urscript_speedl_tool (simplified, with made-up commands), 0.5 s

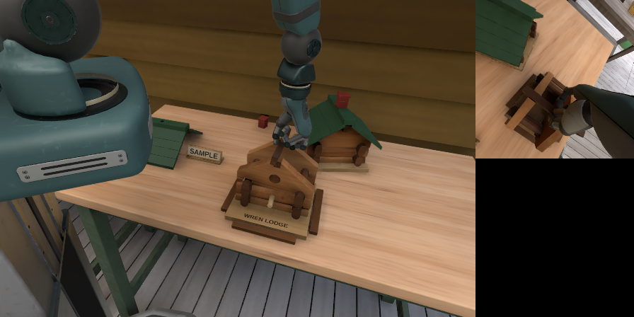R 97 370 607, -55 80 24, 73 60 -32, 0, tips 19 52 118, 23 70 98, 5 40 64. Base. Camera 1375, 1 57 82, 100 -2 0

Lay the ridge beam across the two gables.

speedl(in_tool([0.000, 0.021, 0.028, 0.00, 0.00, 0.00]), a=5)
rq_move(255)
set_thumb([0.000, 0.000, 0.000])
set_index([0.000, 0.000, 0.000])
set_middle([0.000, 0.000, 0.000])
set_base([0.000, 0.000, 0.000])
